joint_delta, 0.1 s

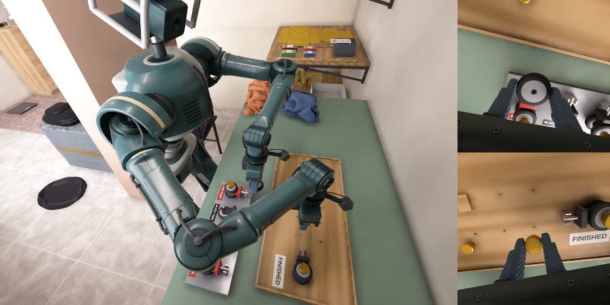R joints 68 38 -74 93 -107 92 -136, 491 -184 98, 1 0 -100, 14 -99 0, 25. L joints 86 0 -101 99 -95 80 -79, 329 -83 104, 0 0 -100, 3 -100 0, 49. Torso joints 415. Base. Camera 423 -552 703, -27 68 -68, 95 30 -7

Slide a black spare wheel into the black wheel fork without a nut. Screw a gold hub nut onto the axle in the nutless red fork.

R481590506615512504516487 L493418505481499508563486 B500500500
